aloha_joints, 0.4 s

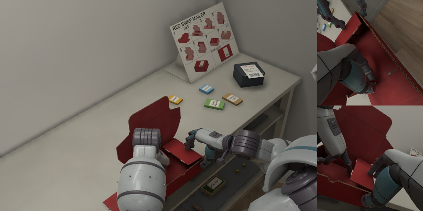R joints 30 21 -35 132 -20 -78 49, 597 -64 79, 37 5 -93, 92 -14 37, 63, tips 21 14 153, 29 98 155, 6 99 155. L joints 63 36 -47 108 53 -80 -46, 671 122 31, 28 31 -91, -4 95 31, 65, tips 18 -33 155, 29 -51 145, 3 -185 131. Torso joints 444. Base. Camera -90 835 1154, 56 -57 -60, -71 -70 0
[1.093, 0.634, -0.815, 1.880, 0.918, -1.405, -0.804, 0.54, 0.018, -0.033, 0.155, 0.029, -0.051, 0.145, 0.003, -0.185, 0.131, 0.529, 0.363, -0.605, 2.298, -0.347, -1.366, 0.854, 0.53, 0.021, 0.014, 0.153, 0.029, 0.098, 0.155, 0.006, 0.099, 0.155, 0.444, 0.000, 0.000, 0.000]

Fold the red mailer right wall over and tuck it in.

[1.124, 0.607, -0.866, 1.848, 0.861, -1.473, -0.785, 0.42, 0.019, -0.046, 0.154, 0.029, -0.042, 0.139, 0.007, -0.176, 0.140, 0.523, 0.461, -0.529, 2.298, -0.068, -1.224, 0.555, 0.48, 0.023, 0.021, 0.152, 0.030, 0.097, 0.154, 0.006, 0.099, 0.155, 0.443, 0.000, 0.000, 0.000]
